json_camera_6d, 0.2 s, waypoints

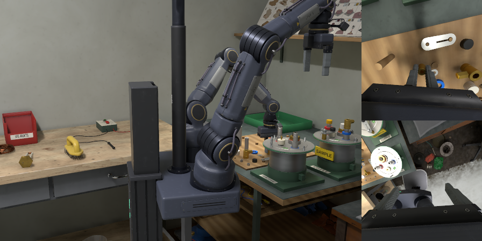R 456 -171 1313, 1 97 24, 20 24 -95, 110. L 435 146 1912, 1 97 25, -98 5 -16, 17. Base. Camera 655, -1 -97 -25
{"right": {"position": [0.456, -0.171, 1.313], "rotation": [0.980, -0.053, 0.190, 0.197, 0.238, -0.951], "gripper": 0.110}, "left": {"position": [0.435, 0.146, 1.912], "rotation": [0.173, 0.240, -0.955, -0.985, 0.053, -0.165], "gripper": 0.017}, "base": [0.000, 0.000, 0.000]}

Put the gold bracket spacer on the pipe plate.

{"right": {"position": [0.456, -0.171, 1.313], "rotation": [0.980, -0.055, 0.190, 0.197, 0.238, -0.951], "gripper": 0.110}, "left": {"position": [0.431, 0.108, 1.884], "rotation": [0.172, 0.240, -0.955, -0.985, 0.053, -0.164], "gripper": 0.001}, "base": [0.000, 0.000, 0.000]}
